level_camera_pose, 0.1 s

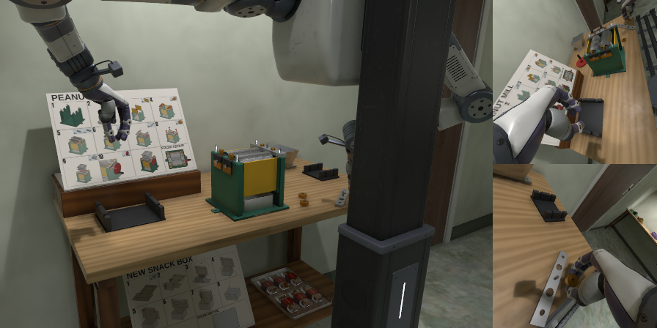R 359 435 1249, -1 100 0, 47 1 88, 20, tips 15 30 124, 24 66 125, 7 64 125, -9 40 58, -21 40 53. L -320 212 974, 0 100 0, -38 0 -92, 17, tips 15 -31 124, 24 -63 126, 7 -63 125, -10 -40 66, -21 -39 60. Base. Camera 1261, 0 28 96, 100 -1 0
R590609562499600500547501588020t500500500i500500500m500500500r500500500l500500500 L420553493500600500462500408017t500500500i500500500m500500500r500500500l500500500 B500500500

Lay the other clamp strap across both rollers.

R589608563499600500547500588006t501514496i499493498m500494497r499501499l500501499 Lt500499500
